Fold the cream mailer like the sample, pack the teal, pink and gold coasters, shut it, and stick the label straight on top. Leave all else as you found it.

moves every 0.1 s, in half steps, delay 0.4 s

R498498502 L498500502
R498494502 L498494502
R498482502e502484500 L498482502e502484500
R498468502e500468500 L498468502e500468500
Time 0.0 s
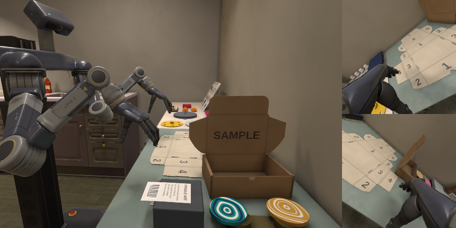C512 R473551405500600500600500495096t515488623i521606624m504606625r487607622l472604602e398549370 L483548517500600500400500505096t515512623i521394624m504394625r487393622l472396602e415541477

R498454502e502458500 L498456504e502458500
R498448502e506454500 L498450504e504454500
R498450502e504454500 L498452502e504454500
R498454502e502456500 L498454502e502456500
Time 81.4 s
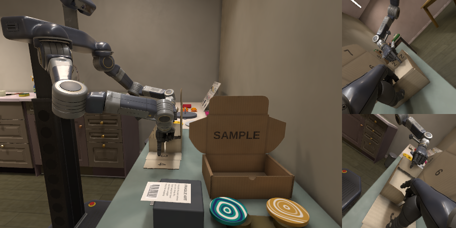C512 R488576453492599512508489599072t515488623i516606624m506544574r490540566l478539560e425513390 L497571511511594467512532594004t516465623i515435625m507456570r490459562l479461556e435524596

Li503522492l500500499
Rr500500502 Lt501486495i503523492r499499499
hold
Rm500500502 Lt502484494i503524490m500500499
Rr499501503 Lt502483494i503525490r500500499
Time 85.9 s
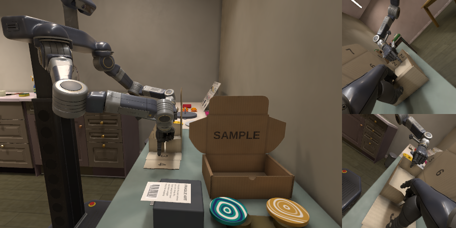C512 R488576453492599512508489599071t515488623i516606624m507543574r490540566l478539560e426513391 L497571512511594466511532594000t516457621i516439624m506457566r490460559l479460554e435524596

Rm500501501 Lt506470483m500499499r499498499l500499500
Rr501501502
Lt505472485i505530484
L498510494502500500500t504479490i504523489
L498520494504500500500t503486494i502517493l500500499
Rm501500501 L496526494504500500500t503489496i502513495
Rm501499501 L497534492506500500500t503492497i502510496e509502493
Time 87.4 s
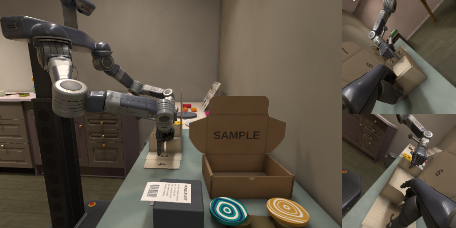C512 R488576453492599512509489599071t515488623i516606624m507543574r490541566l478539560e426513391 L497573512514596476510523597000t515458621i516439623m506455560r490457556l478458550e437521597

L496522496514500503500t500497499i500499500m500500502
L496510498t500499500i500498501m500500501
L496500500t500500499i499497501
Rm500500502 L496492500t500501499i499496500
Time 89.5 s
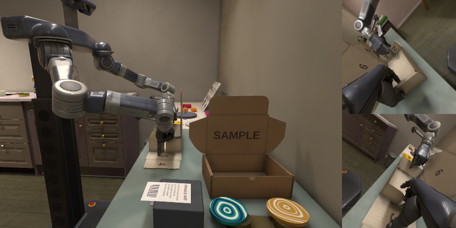C512 R488576453492599512508489599072t515488623i516606624m506544575r490540566l478539560e425513390 L497570511514599499508500600008t515468623i516434624m506455560r490457557l478458551e447509597

Rr501500501 Li501506498
hold
Rm500499501 L500500502
hold
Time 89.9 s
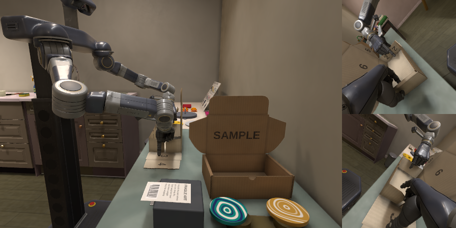C512 R488576453492599512508489599072t515488623i516606624m506544574r490540566l478539560e425513390 L497570511514599499508500600007t515468623i516435624m506455560r490457557l478458551e447509597

Rr500500502
hold
Li500505499
hold
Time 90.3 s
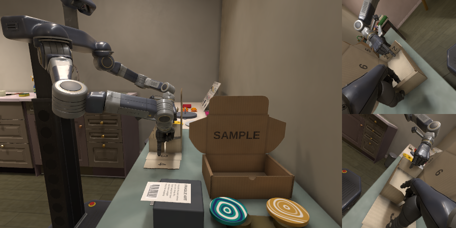C512 R488576453492599512508489599071t515488623i516606624m506543574r490540566l478539560e425513390 L497570511514599499508500600007t515468623i516435624m506455560r490457557l478458551e447509596

hold
hold
Rm500501502r499500502
hold
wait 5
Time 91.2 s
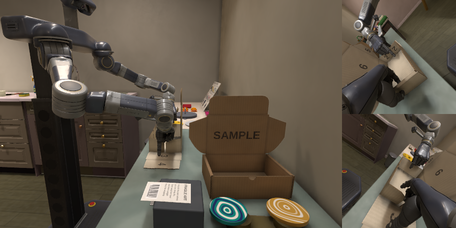C512 R488576453492599512508489599071t515488623i516606624m506544574r490540566l478539560e425513390 L496570511514599499508500600007t515468623i516436624m506455560r490457557l478458551e447509596

Rr501500503
hold
hold
Rr500501502
Rm499500501 Li501505499
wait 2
Rm500499502
Li501504498
hold
Lt501503502i500498501m500501505r500502505l501502504
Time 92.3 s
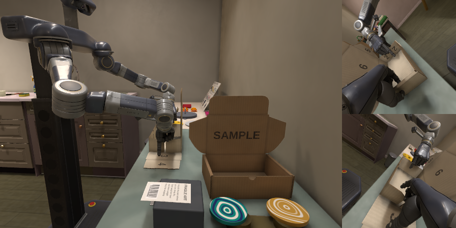C512 R488576453492599512508489599072t515488623i516606624m506544574r490540566l478539560e425513390 L497570511514599499508500600007t515468623i516436624m506455560r490457557l478458551e447509596

Lt501499502i499495502m500501514r500503509l501503508
Rr500501501 L496500502500498500500t500498501i498494501m500501513r500502508
L496500500t500495500
Rm500501501r499501501 Lt500494500
L500500502490502501500t500495500i500499501
Rm501501501 L500502504476504502500t500497499i501502500
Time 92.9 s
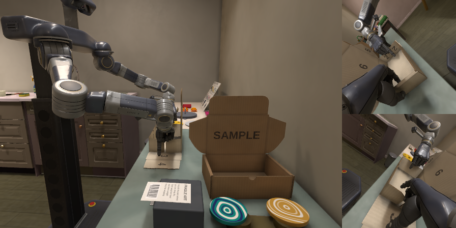C512 R488576453492599512508489599071t515488623i516606624m506543574r490540566l478539560e425513390 L496570511514599499507500600009t515468625i515431625m506457572r490460565l479461558e447509597

Rr500500502 L500502506472504502500t502481492i503520495m500500498r500500498l500500499e464540505
L500502504476502500500t504467483i505536486m500500497r500500497l501500497
Rm500500502 L500500502480502501500t506461477i507540481m500500497
Rr501499502 L498500498482504503500t505467480i504530484m500500497r500500497l501499497
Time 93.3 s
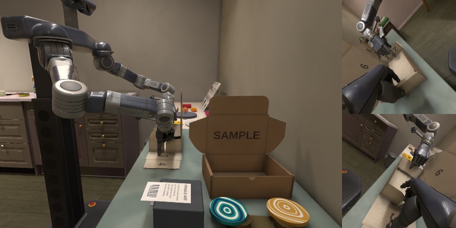C512 R488576453492599512508489599071t515488623i516606624m506543574r489541565l478539560e426513391 L496570511513599493508506600007t515464625i515428626m506457574r490460566l479461559e445511597

L498500498482504501500t505467480i504532483m500500497r500500497l501499498
L500500498484502501500i505532483m500500497l500500498
Rm499500502r500500502 L500500496490502501500t506468481m500500497r500500497l500500498
Li506533482m500500497l500500498
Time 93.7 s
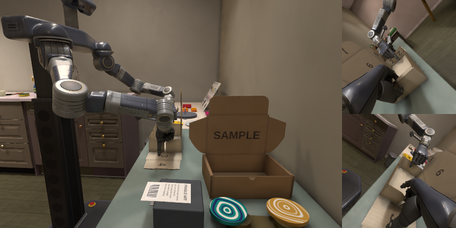C512 R488576453492599512508489599071t515488623i516606624m507544574r490540566l478539560e426513391 L496571512512596474510524596000t516456621i517438623m506456571r490460563l479461556e437520598

L498498494498500500500
Lt506469482m500500497r500499498l500499498
hold
Rm500500501r500501502
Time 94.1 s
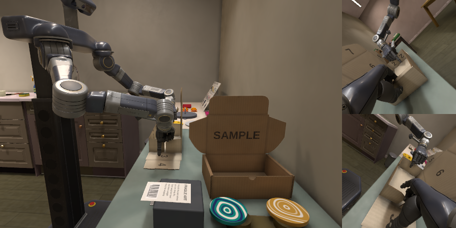C512 R488576453492599512508489599071t515488623i516606624m506544574r490540566l478539560e426513391 L496571512511594467511532594000t515455621i516438624m507456567r490460559l479460554e435523597

Lm500499498r500499499l500499499
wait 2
Lt507470482r500499499
L498502494t506472484i505531484
L498510494502500500500t505479490i504524489
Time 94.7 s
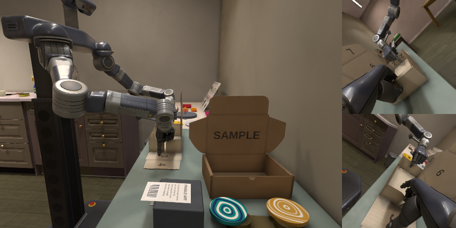C512 R488576453492599512508489599072t515488623i516606624m506544574r490540566l478539560e426513391 L496571512511594467511532594000t515455621i516438624m507456563r490459557l478459551e435523597

L496520494504500500500t504485494i502518493r499499499
L496528494504500500500t504489496i502514495e506502494
Rr499500502 L496538494506500500500t504492497i502512496
L499542492508500501500t502492497i502510497
Rm500499501 L499544492514500501500t502494498i502509497
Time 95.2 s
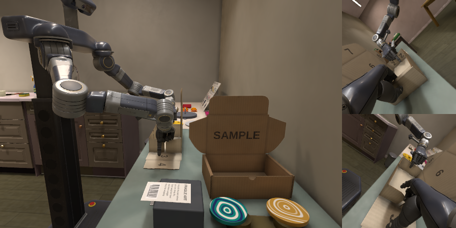C512 R488576453492599512508489599072t515488623i516606624m506544574r490540566l478539560e426513391 L496572512511594468510531594000t515456621i515438624m507455563r490458556l478458551e435523596

L497542490522500502500t502495499i501507498
L497542488530498502500
Rr501500500 L497544488534498501500t502496499i501506499
L497544488534498501500
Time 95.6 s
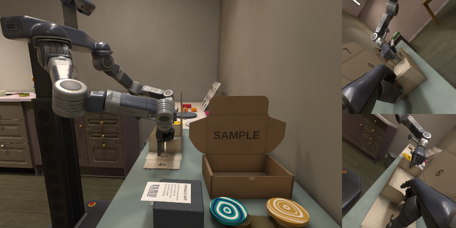C512 R488576453492599512509489599071t515488623i516606624m506544574r489540567l478539560e426513391 L496573512513594469510529595000t514455621i516437624m507455562r489457556l478458551e435523596

Rm500500502 L497544490530498502500i501504499e539470487
L496540494522498504500t501495498i500502499m500500502e533478484
Rm500501503r500501500 L496526498514500505500t501496499i500499500m500500502
L496510500t500498500i500497501m500500502
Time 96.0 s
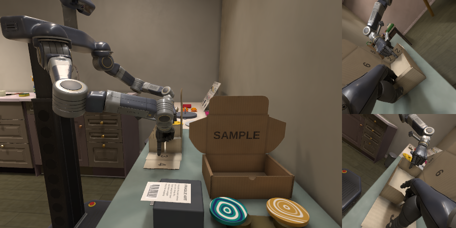C512 R488576453492599512509489599071t515488623i516606624m506543573r490540567l478539560e426513391 L497573511515598486508513599000t515458622i516438624m507455558r489457556l478458551e440517597

L496502500t500500499i500496501m500500502
Rr500500501 L498494498t500501499i499496500
L498490498502500500500i500498500
Rm499500502 L498488500t501503500m500500502r500501501l500500501
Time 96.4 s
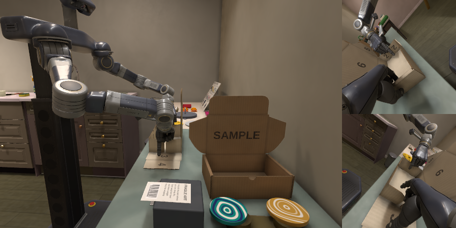C512 R488576453491599512508489599071t515488623i516606624m506543574r490541565l478539560e426513391 L496573511514599498507501600000t515461623i516438623m507455558r489457556l478458551e446510597

L498490500i500502500
L500492500r500500501
Rr500499502 Li500504499
hold
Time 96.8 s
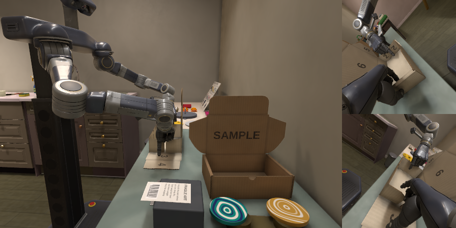C512 R488576453492599512508489599071t515488623i516606624m506544574r490541565l478539560e426513390 L496572511514599499507500600004t514463623i516433624m507455559r489457556l478458551e447510597

Lt500499500i501505499
hold
Rm501500501r499500502 Li501505499
Li501506499
Li500506499
Rr500501502
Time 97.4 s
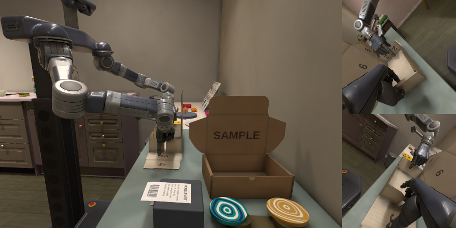C512 R488576453492599512508489599071t515488623i516606624m506543575r490540565l478539560e426513390 L496570511514599499507500600006t515465623i516433624m507455561r490457557l478458552e447509597

hold
Li501506498
Rr501501502
Li501506498
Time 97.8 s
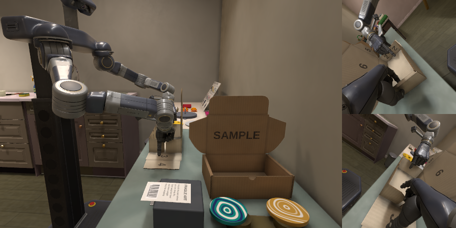C512 R488576453492599512508489599071t515488623i516606624m507543574r489539566l478539560e426513390 L496570511514599499507500600005t515464623i516433625m507455561r490457557l478458552e447509597

hold
hold
Rm499500501
hold
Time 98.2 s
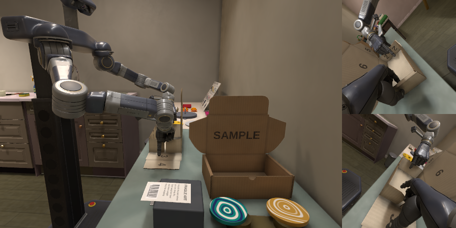C512 R488576453492599512508489599071t515488623i516606624m507543574r490540566l478539560e426513390 L496570511514599499507500600005t515464623i516434624m507455561r490457557l478458552e447509597

hold
Rr499500502
hold
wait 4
Rm501500502
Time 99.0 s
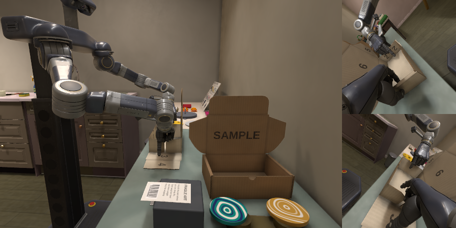C512 R488576453492599512508489599071t515488623i516606624m506543574r490540566l478539560e425513390 L496571511514599499507500600004t515464623i516435624m507455561r490457557l478458552e447509597

Rr501500502
hold
hold
Li501505499
hold
Rm499500501
hold
hold
hold
Rr499500502
hold
hold
Li500505499
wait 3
Rr501500501 Lt500500502i500497501m499501514r501502509l501503508
L500500498i500496501
Lt500499501
L498500500498502500500t500495500i499498500
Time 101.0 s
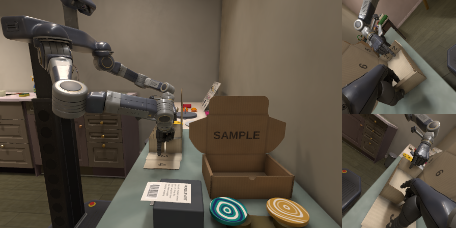C512 R488576453492599512508489599071t515488623i516606624m506543574r490540566l478539560e425513390 L496570511514599499507500600004t515464623i516435624m507455561r490457557l478458552e447509597

L498500502486504501500t500492497i500508498m501500500
L500500504472504502500t502476490i503525492m500500497r499500498l501499498
Rr500501502 L500500504472504502500t505463480i506538483r499500497e464540505
Rm501500502 L500500504478502502500t506462477i507536481m500500497l501500497
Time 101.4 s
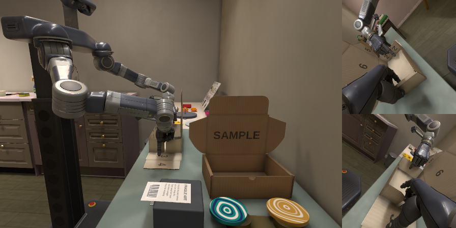C512 R488576453492599512508489599071t515488623i516606624m506543574r490540566l478539560e426513390 L496570510514599499507500600006t515465625i516431625m506457574r491460565l478461559e447509597

L498500500480502503500i506532483m500500497r500500497l501500497
L498500498482504501500t505467480m500500497r500500497
Rm500500502r499500502 L498500498484504501500i506533482m500500497l500500498
L498500496486502501500i506534481m500500497r500500497l500500498
